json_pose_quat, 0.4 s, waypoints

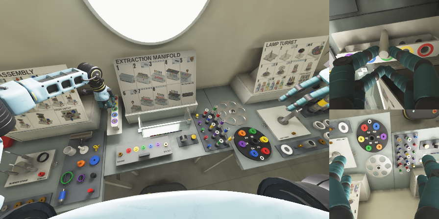R 325 -465 417, 0 0 -100, 0 100 0, 112, tips 19 -66 131, 19 66 131, -19 66 131, -19 -66 131. L 561 255 168, 0 0 -100, 100 -5 0, 9, tips 19 12 130, 19 -13 131, -19 -3 131, -19 6 130. Base. Head -5 55. Camera 126 -7 718, 57 -5 -82, -9 -100 0
{"right": {"position": [0.325, -0.465, 0.417], "rotation": [0.001, 0.000, -1.000, -0.001], "gripper": 0.112, "thumb": [0.019, -0.066, 0.131], "index": [0.019, 0.066, 0.131], "middle": [-0.019, 0.066, 0.131], "ring": [-0.019, -0.066, 0.131]}, "left": {"position": [0.561, 0.255, 0.168], "rotation": [0.002, 0.726, 0.688, 0.001], "gripper": 0.009, "thumb": [0.019, 0.012, 0.130], "index": [0.019, -0.013, 0.131], "middle": [-0.019, -0.003, 0.131], "ring": [-0.019, 0.006, 0.130]}, "base": [0.000, 0.000, 0.000], "head": [-0.089, 0.961]}

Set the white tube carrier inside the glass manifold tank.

{"right": {"position": [0.325, -0.466, 0.417], "rotation": [0.001, 0.001, -1.000, -0.001]}, "left": {"position": [0.524, 0.242, 0.222], "rotation": [-0.003, 0.652, 0.758, 0.001], "gripper": 0.000, "thumb": [0.019, -0.012, 0.116], "index": [0.019, 0.023, 0.106], "middle": [-0.019, 0.030, 0.104], "ring": [-0.019, -0.027, 0.105]}, "head": [-0.092, 0.960]}
